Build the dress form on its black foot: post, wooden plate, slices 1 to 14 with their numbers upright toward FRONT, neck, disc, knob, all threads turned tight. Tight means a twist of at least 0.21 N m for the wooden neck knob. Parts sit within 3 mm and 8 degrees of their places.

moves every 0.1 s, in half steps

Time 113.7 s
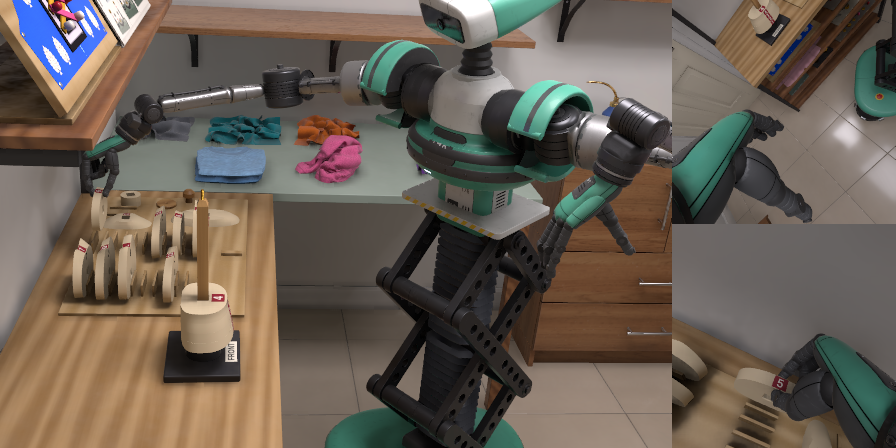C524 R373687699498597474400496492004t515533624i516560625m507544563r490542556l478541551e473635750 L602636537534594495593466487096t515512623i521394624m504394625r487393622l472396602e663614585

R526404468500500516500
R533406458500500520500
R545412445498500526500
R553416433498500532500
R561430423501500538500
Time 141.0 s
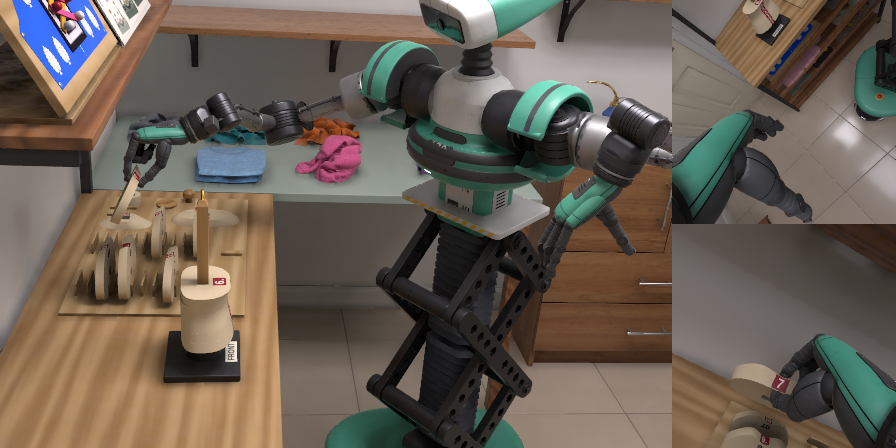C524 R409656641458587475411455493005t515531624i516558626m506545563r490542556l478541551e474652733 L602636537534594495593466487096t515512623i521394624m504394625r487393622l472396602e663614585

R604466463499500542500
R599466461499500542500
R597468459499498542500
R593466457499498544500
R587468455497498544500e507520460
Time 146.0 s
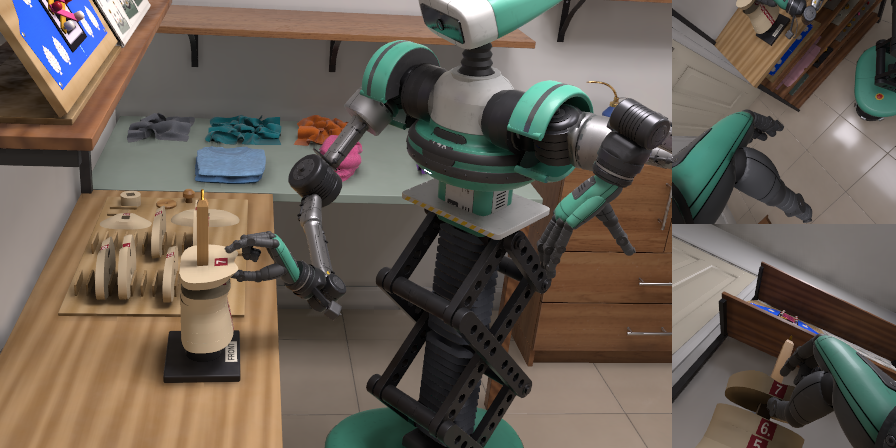C524 R461676593407500464500400500019t515522625i515569625m507543574r490541566l479540559e496672690 L602636537534594495593466487096t515512623i521394624m504394625r487393622l472396602e663614585

R526522504
R530518504
R530516504
R520508502
Rt500502500
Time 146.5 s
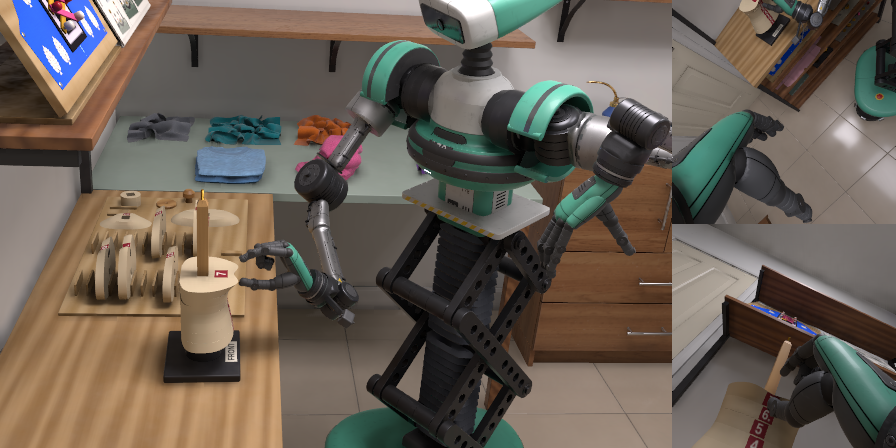C524 R467680593407500464500400500019t515522625i515569625m507543574r490541566l479540559e500674689 L602636537534594495593466487096t515512623i521394624m504394625r487393622l472396602e663614585

hold
hold
R506488516
R516476530
R527466546502502496500e469500546
R529464552504502488500e471500550
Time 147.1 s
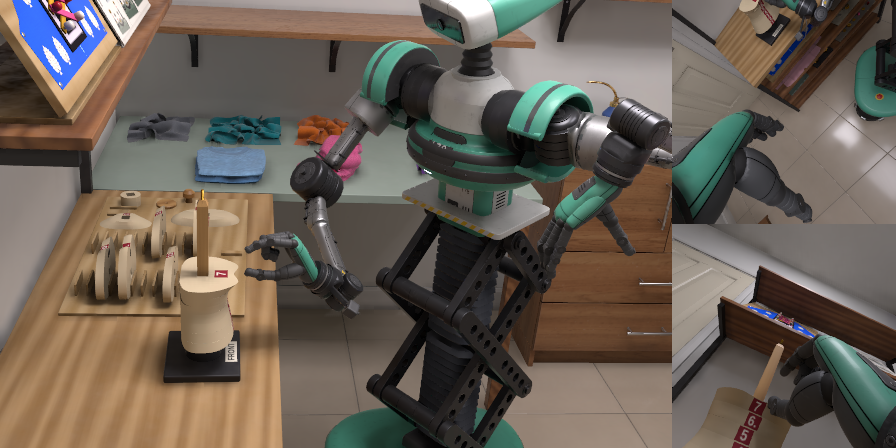C524 R470676598407502464498400500017t515524625i515569625m507543574r490541566l479540559e496674695 L602636537534594495593466487096t515512623i521394624m504394625r487393622l472396602e663614585

R523474546508504478500
R514484534510506472500
R512492528512506468500
R510494526512506466500
R508496526512508468500
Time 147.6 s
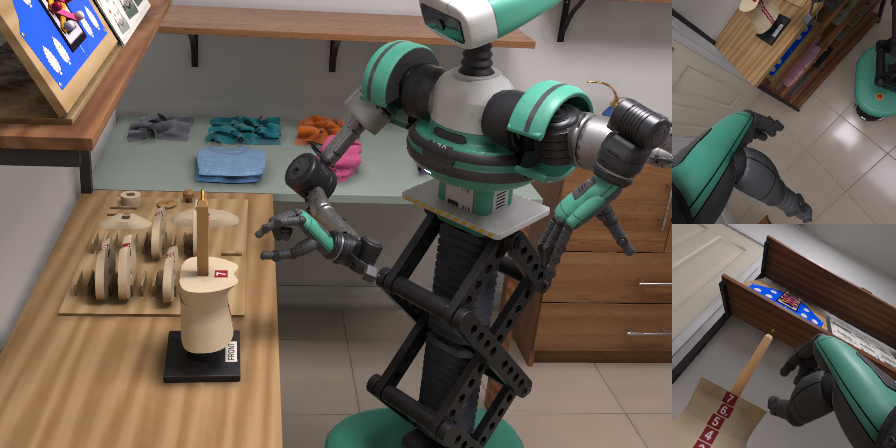C524 R474673608409527469474404491017t515524624i515569625m507543574r490541566l479540559e494676704 L602636537534594495593466487096t515512623i521394624m504394625r487393622l472396602e663614585

R508494524510508470500
R506496518508506476500
R504496512506502482500
R502498506
hold
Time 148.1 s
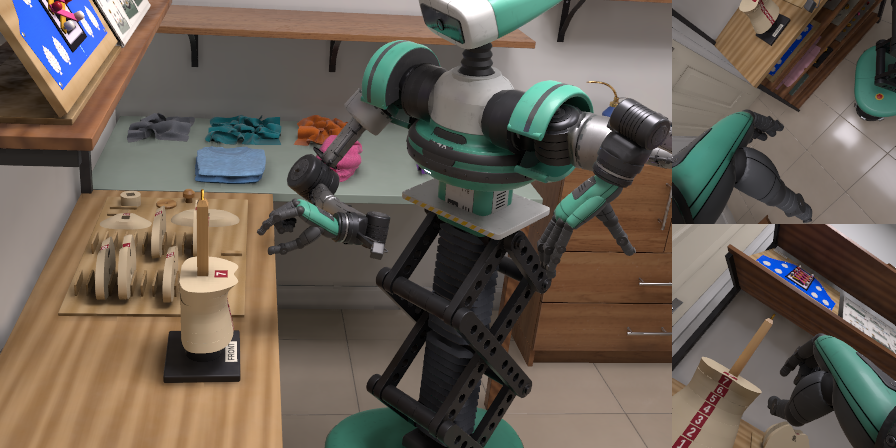C524 R476673612415546475456411487017t515524624i515569625m507543574r490541566l479540559e495677706 L602636537534594495593466487096t515512623i521394624m504394625r487393622l472396602e663614585

R500500502500502500500
hold
hold
B501501495
B503505482
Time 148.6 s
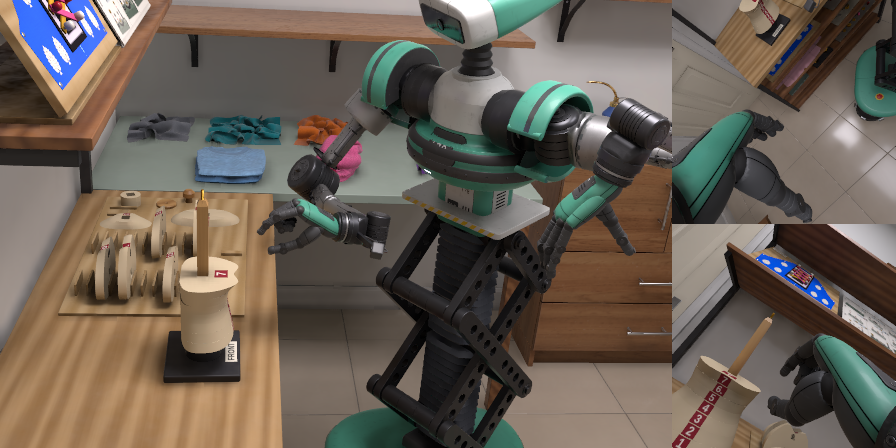C524 R475673612414546476456411487017t515524624i515569625m507543574r490541566l479540559e495677706 L602636537534594495593466487096t515512623i521394624m504394625r487393622l472396602e662614585

B507510463
B510515446
R500502494 B512517436
B512518435
B511516442
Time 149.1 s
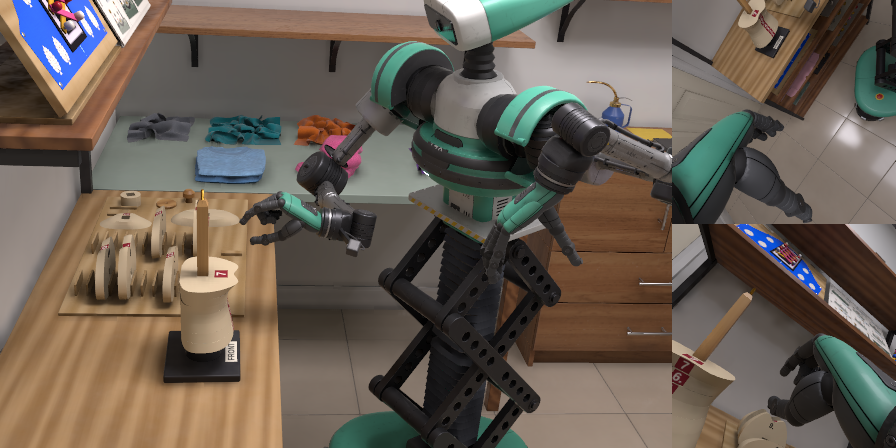C524 R465673623411546491455411495017t515524624i515569625m507543574r490541566l479540559e501678713 L576636527533594489589466470096t515512623i521394624m504394625r487393622l472396602e644614564

B508512456
B504506474
hold
hold
hold
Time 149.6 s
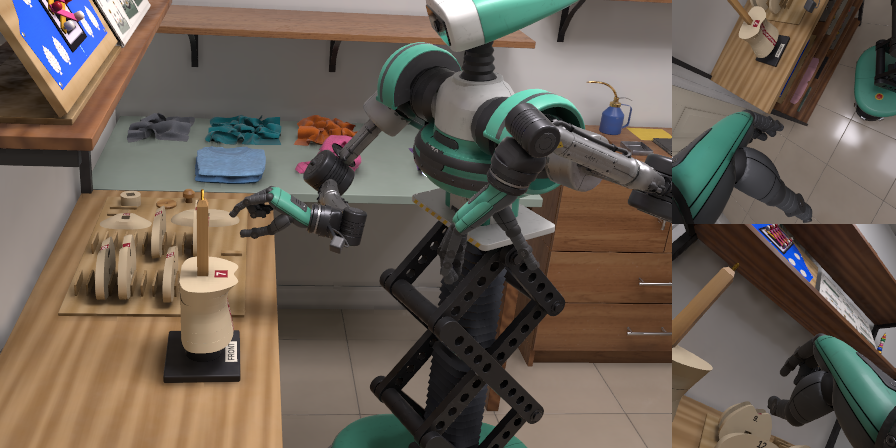C524 R461673630411546499454411499017t515524624i515569625m507543574r490541566l479540559e504678716 L563636525532594487586466463096t515512623i521394624m504394625r487393622l472396602e634614555

hold
hold
hold
hold
hold
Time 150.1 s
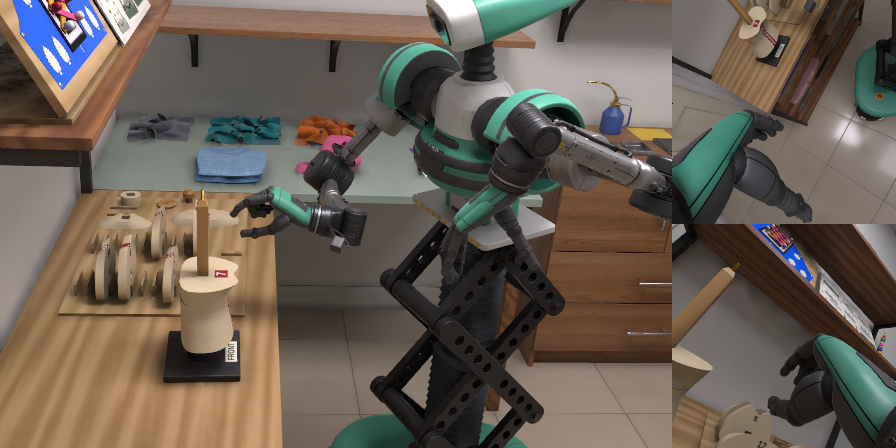C524 R461673630411546499454411499017t515524624i515569625m507543574r490541566l479540559e504678716 L563636524532594487586466463096t515512623i521394624m504394625r487393622l472396602e634614555

R490500522498498492500t500499500i500501500
R479500546498498482500
R465500574496496472500
R457498593494494466500e489478600
R453500605491494462500e492464614
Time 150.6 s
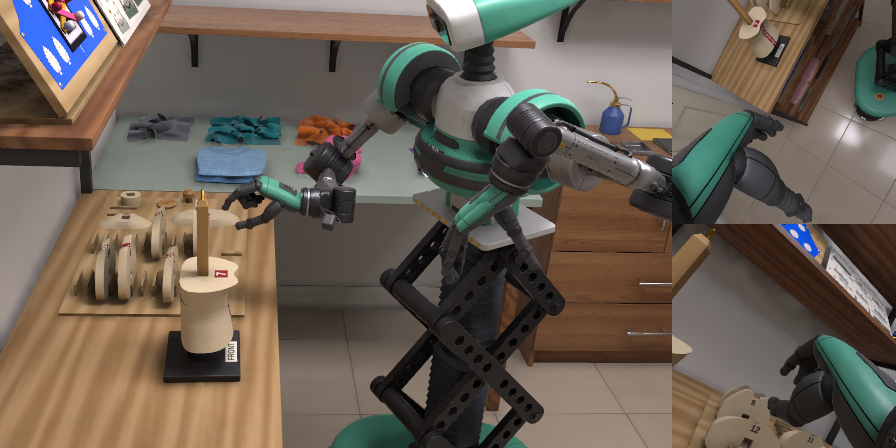C524 R455674643420560495440420500019t515523624i515570625m507543574r490541566l479540559e503676730 L563636524531594487586466463096t515512623i521394624m504394625r487393622l472396602e634614555

R453500607491494460500e496454618
R453498607493494460500e502442618
R453502605493494460500e506430616
R451504603493494460500e510414614
R451510603493494458500
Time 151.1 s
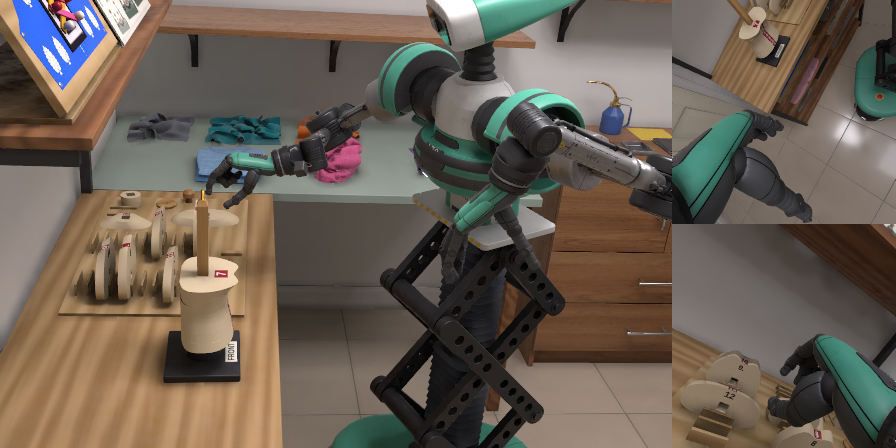C524 R444675668445583486417445501019t515523624i515570625m507543574r490541566l479540559e503660759 L563636525531594487586466463096t515512623i521394624m504394625r487393622l472396602e634614555

R453514601493492458500
R455520597493492458500
R457528593493492460500
R457534591493492460500
R459542585493490460500
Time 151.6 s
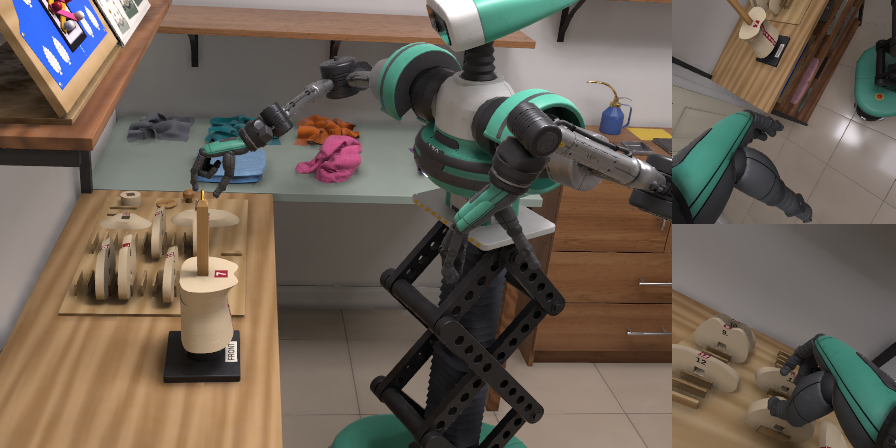C524 R434681692478595479403477497019t515523624i515570625m507543574r490541566l479540559e509632779 L563636525531594487586466463096t515512623i521394624m504394625r487393622l472396602e634614555

R461546579493490462500
R469544560494492470500
R479534542496496478500
R490520520498498488500
hold
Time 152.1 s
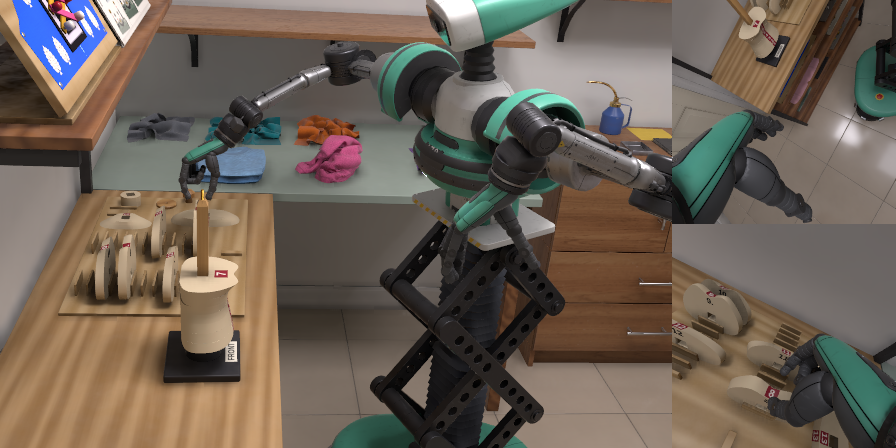C524 R428690706502597474400500492019t515523624i515570625m507543574r490541566l479540559e510626780 L563636525532594486586466463096t515512623i521394624m504394625r487393622l472396602e634614555

hold
hold
hold
R502524500
R502546500
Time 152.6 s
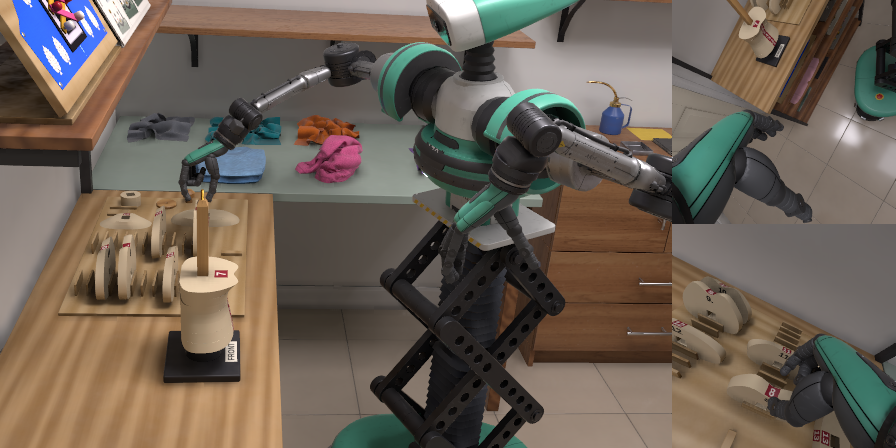C524 R429693706502597474400500492019t515523624i515570625m507543574r490541566l479540559e510626780 L563636525531594487586466463096t515512623i521394624m504394625r487393622l472396602e634614555

R502558500
R502548498
R502530498
hold
hold
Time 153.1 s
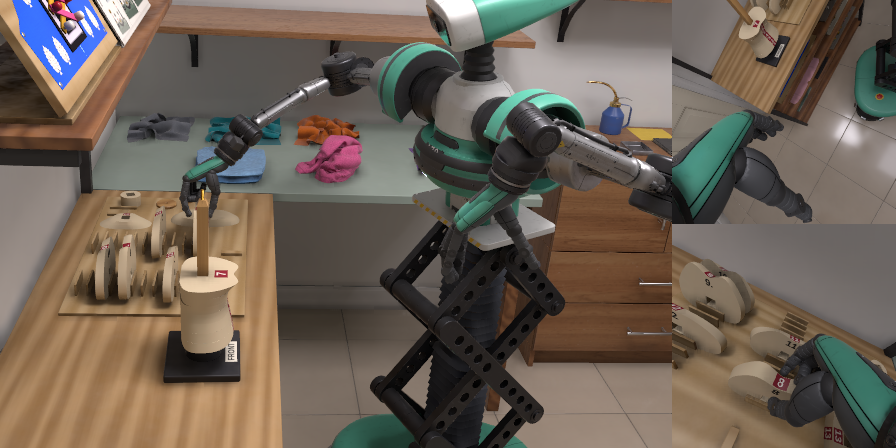C524 R429701705502597474400500492019t515523624i515570625m507543574r490541566l479540559e510632779 L563636525531594487586466463096t515512623i521394624m504394625r487393622l472396602e634614555

Rt500503500i500498500
Rt500506500i500496500
hold
Rt500505500i500496500
Rt500504500i500496500
Rt500504500i500496500
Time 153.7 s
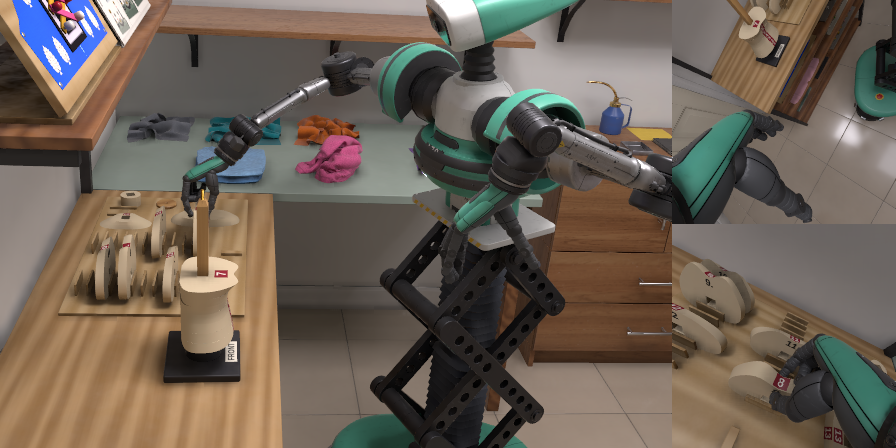C524 R429701705502597474400500492009t515530625i515565625m507543574r490541566l479540559e510632779 L563636525532594487586466463096t515512623i521394624m504394625r487393622l472396602e634614555

Rt500504500i500496500
Rt499505500i500496500
Rt500505500i501495500
Rt500503499i500496499
Rt501508497i501491497m500500498r500500498l500500498
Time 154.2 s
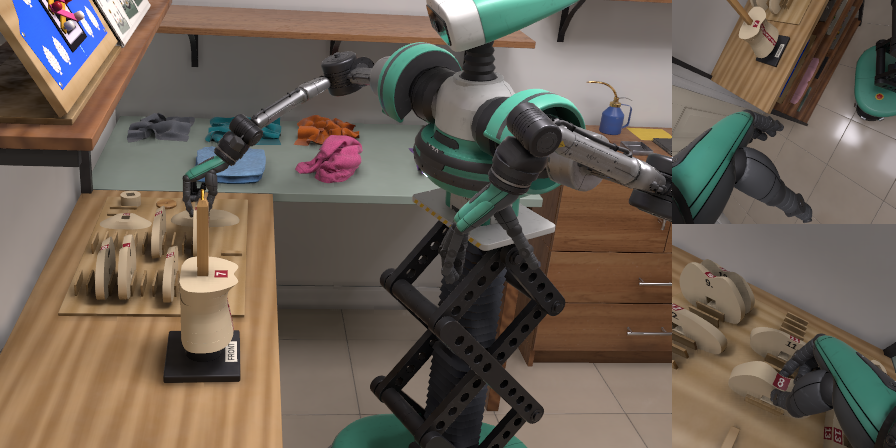C524 R429701705502597474400500492004t515534625i515562626m507543574r490541566l479540559e510632779 L563636525531594487586466463096t515512623i521394624m504394625r487393622l472396602e634614555

Rt501514495i502487495m500500497r500500497
Rm500500497l500500497
Rt501515495i502487496m500500497r499500497
Rm500500497r499500497l501500498
Rt502515495m500500497r500500497l501501498
hold
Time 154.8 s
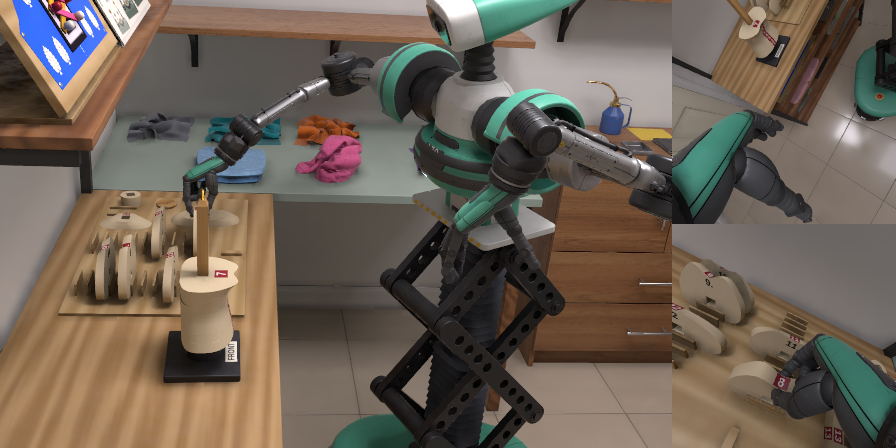C524 R429701705502597474400500492003t515535624i515561625m507543568r490541561l479540555e510632779 L563636525532594487586466463096t515512623i521394624m504394625r487393622l472396602e634614555

Rm500500497r500501497l500500498
R500486500
R500464500i502486495m500500497r500501497l500500498
R500436496500500502500
R502414492500500504500m500501498r500501498l500501498
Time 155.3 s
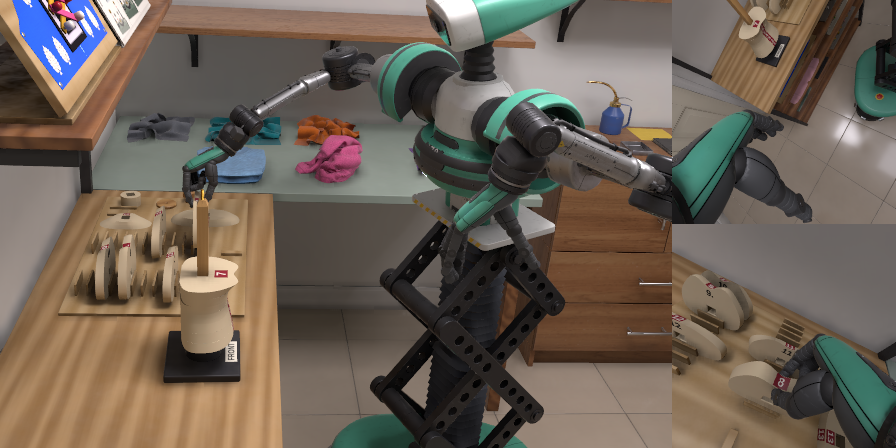C524 R429693705501597474400499492003t515535624i515561625m507544565r490542557l479540552e510628780 L563636525532594486586466463096t515512623i521394624m504394625r487393622l472396602e634614555

R504404484500500506500
R506404476500500510500
R508406466500500516500
R507406454500500522500
R509412438500500528500
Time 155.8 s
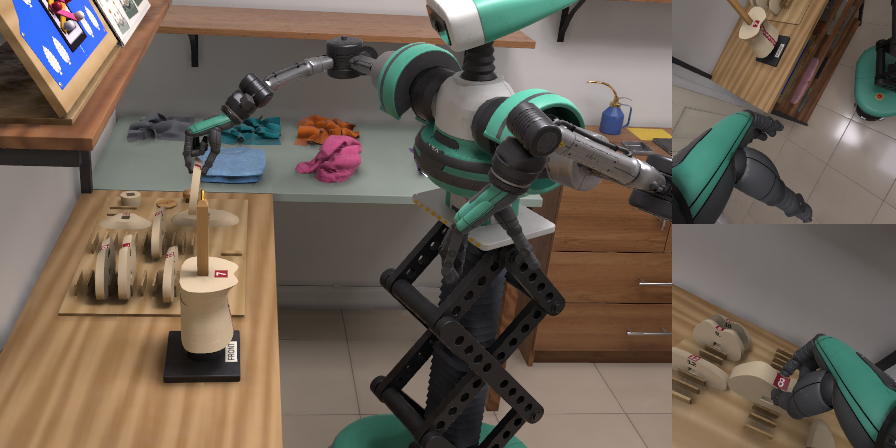C524 R430670697488596474401486492003t515535624i515561625m507545564r490542556l478541551e511622781 L563636525532594486586466463096t515512623i521394624m504394625r487393622l472396602e634614555

R511422424500500534500
R513434416501500540500e468582464
R513446412499500542500
R517458410499500542500
R521464410499502542500
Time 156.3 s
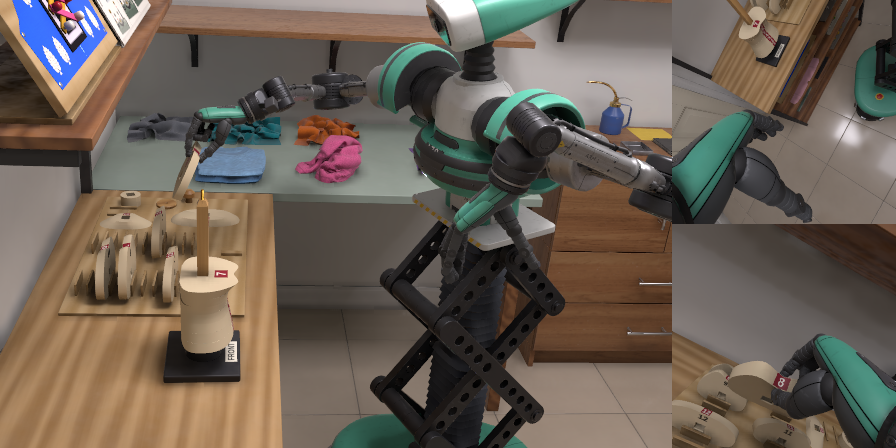C524 R432655675457587474412454492003t515535624i515561625m507545564r490542556l478541551e503642771 L563636525532594486586466463096t515512623i521394624m504394625r487393622l472396602e634614555

R525466410499502542500
R529466408497500542500
R533468408497500542500e477560418
R539470405497498542500
R543470405497498542500
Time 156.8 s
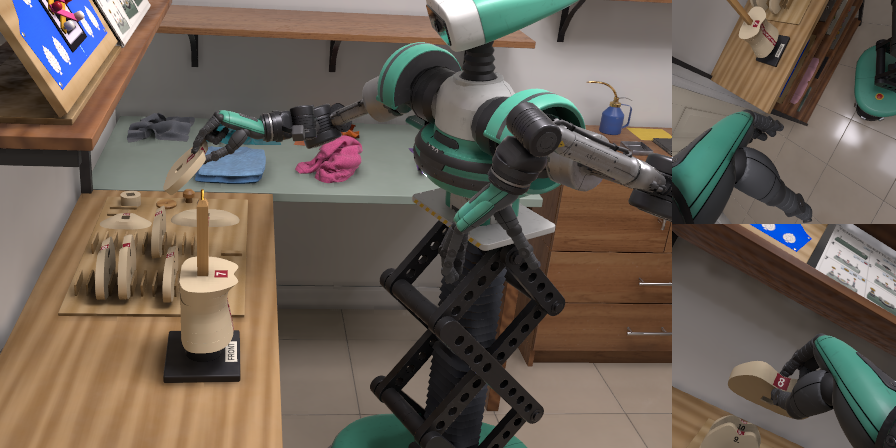C524 R439646652430565472433426493003t515535624i515561625m507545564r490542556l478541551e496659750 L563636525532594486586466463096t515512623i521394624m504394625r487393622l472396602e634614555

R547472405497498542500
R551472405497498544500e493536414
R557474405495498544500e495528414
R561472403495496542500e499522414
R563472403495496542500e503516414
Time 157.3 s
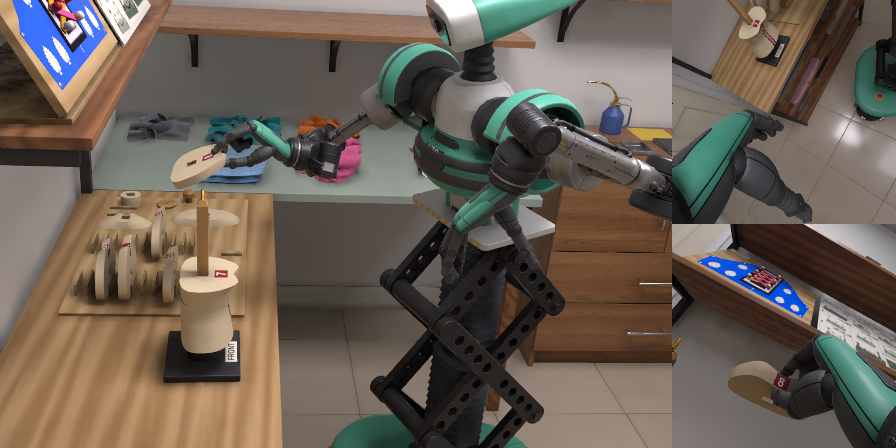C524 R452638628412535469464407495003t515535624i515561625m507545564r490542556l478541551e495668728 L563636525532594486586466463096t515512623i521394624m504394625r487393622l472396602e634614555

R561476401495496542500e503508412
R557480399495496540500e503502410
R541488393494494536500e505496408
R519498390494494530500e507490408
R503506400496494522500e507484416
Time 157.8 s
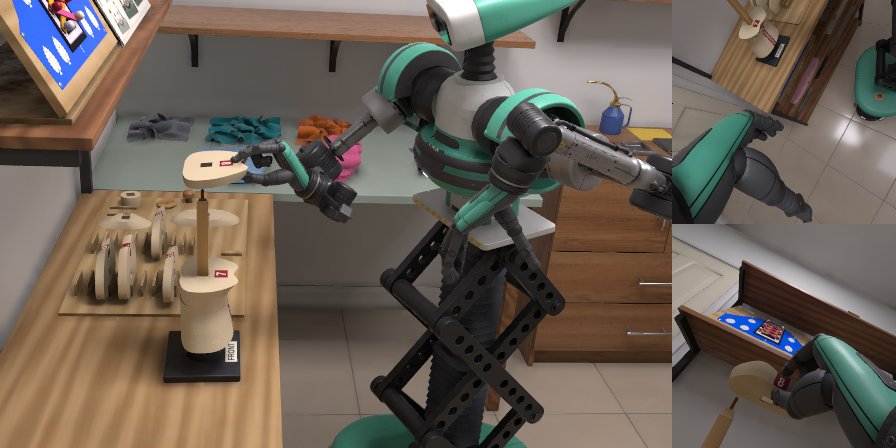C524 R462634601407505465495400499003t515535624i515561625m507545564r490542556l478541551e496668705 L563636524532594486586466463096t515512623i521394624m504394625r487393622l472396602e634614555

R497508424496496514500
R495504454498498508500
R498502480
hold
hold
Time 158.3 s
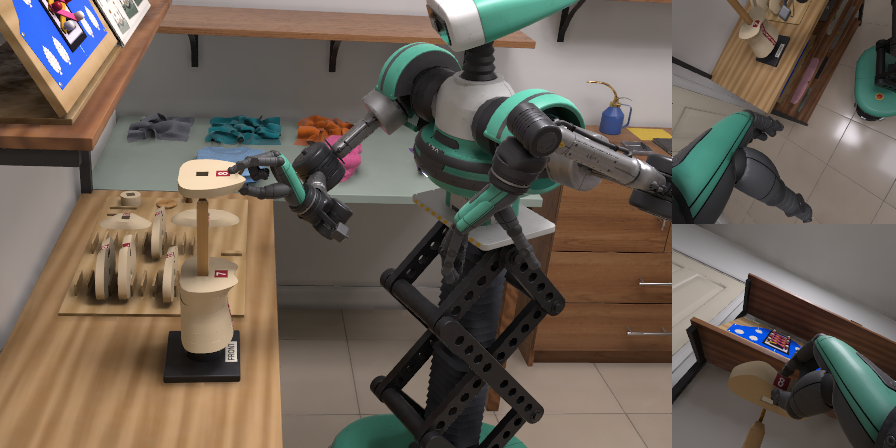C524 R461635593407500464500400500003t515535624i515561625m507545564r490542556l478541551e498666695 L563636525531594486586466463096t515512623i521394624m504394625r487393622l472396602e634614555

hold
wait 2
R502514500500502504500
R502530500500502508500
R502538498500502508500
R502536500
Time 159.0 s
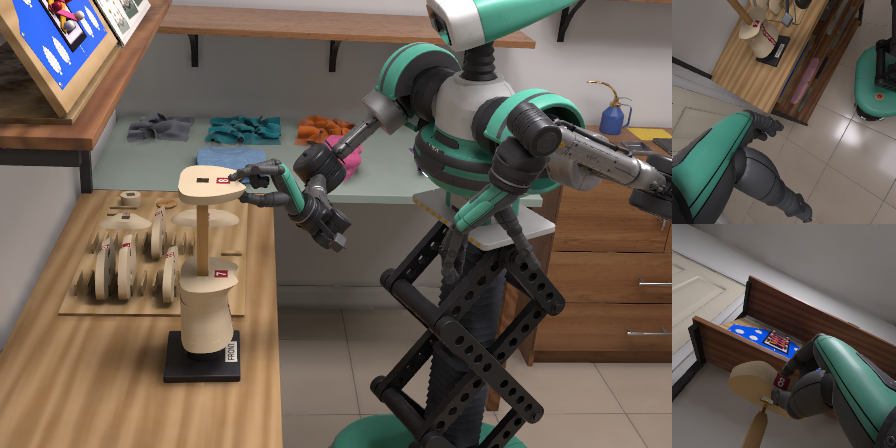C524 R461640593407497465504400500003t515535624i515561625m507545564r490542556l478541551e499667695 L563636525531594487586466463096t515512623i521394624m504394625r487393622l472396602e634614555

R502534500
R500534500
R500530500
R500528500t502511497i502490497m500500499l500501500
R500518500t500504499i500496499l500501500
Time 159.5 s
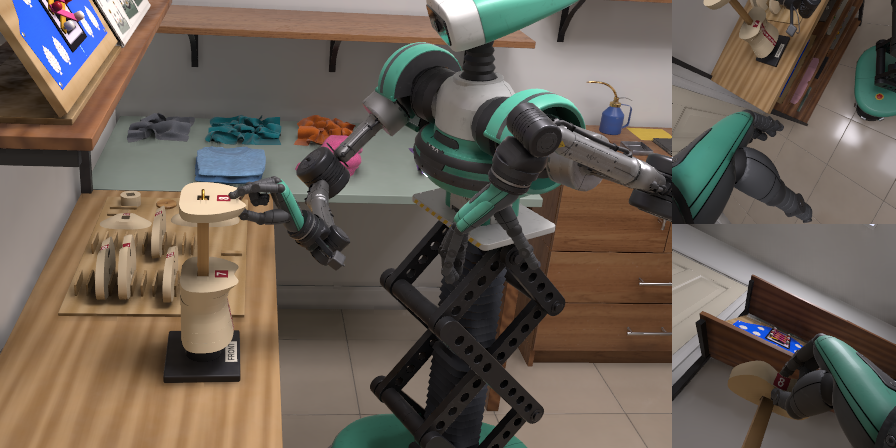C524 R461648593406496465504400500003t516534624i515561625m507545563r490542556l478541551e501669695 L563636525531594487586466463096t515512623i521394624m504394625r487393622l472396602e634614555

Rt500499500i500501500m500500501l500499500
Rt500499500i500501500m500500501l500499500
Rt500498500i500502500
Rt500498500i500502500
Rt500493500i500505500m500500501r500499501l501500501
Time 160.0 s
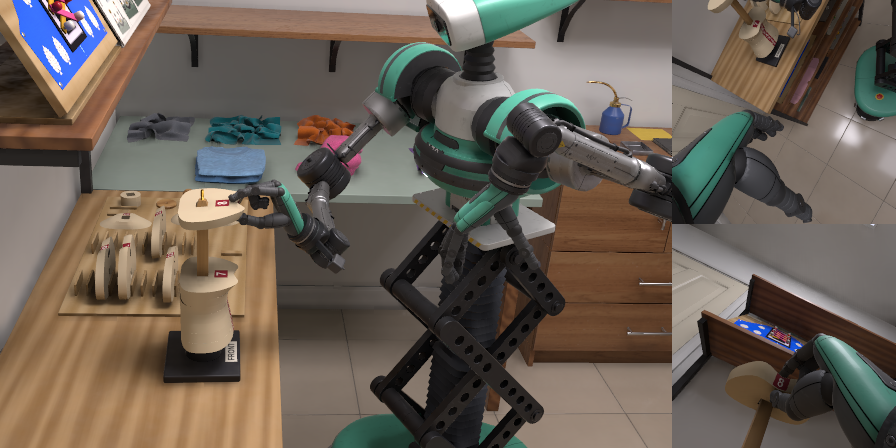C524 R461649592406496465504400500008t515531625i515564625m507545564r490542556l478541551e501669695 L563636525531594487586466463096t515512623i521394624m504394625r487393622l472396602e634614555

Rt500493500i500505500m500498504r500499504l501498503
Rm500497505l501499505
Rm499499507r500499507
Rm499501506l500500502
Rr500499504l500500502
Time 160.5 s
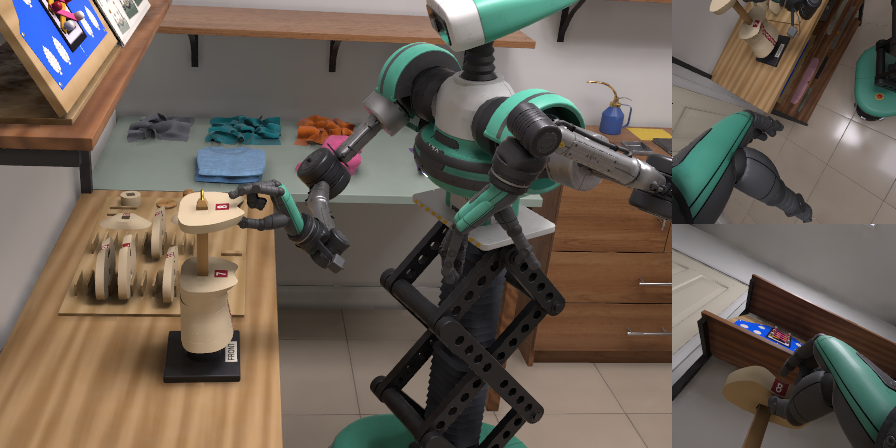C524 R461649592406496465504400500017t515524625i515569626m506543571r490540564l479540556e501669695 L563636524532594487586466463096t515512623i521394624m504394625r487393622l472396602e634614555

R500504500
R500522500500500498500m500500501r500500501l500500502
R500544500m500500501l500500502
R500568502500498496500
R500580502500498496500
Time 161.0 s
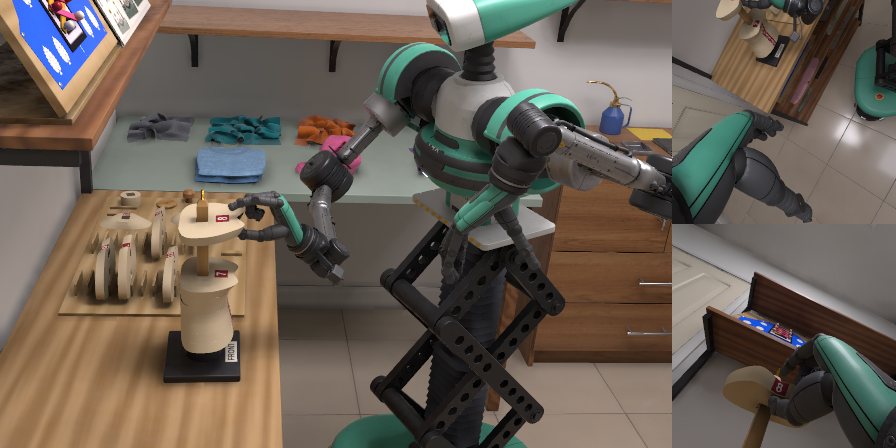C524 R461656593407497464503400500017t515524625i515569626m506543574r490540565l478539559e503671694 L563636525531594487586466463096t515512623i521394624m504394625r487393622l472396602e634614555

R500580500500498494500e518512490
R500568498
R506550500
R514534502r500500501
R522522504
